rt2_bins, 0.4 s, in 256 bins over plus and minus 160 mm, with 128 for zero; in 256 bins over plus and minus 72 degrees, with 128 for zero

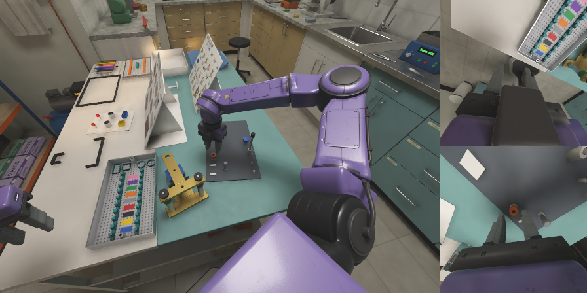R 477 -322 72, 0 0 -100, -92 -40 0, 35. L 454 187 201, 0 0 -100, -16 -99 0, 42. Base. Head -40 49. Camera 110 -50 600, 51 -42 -75, -64 -77 0

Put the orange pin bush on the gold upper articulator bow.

0 127 128 113 128 128 128 160 128 128 128 128 128 128 142 128 128 128 128 128
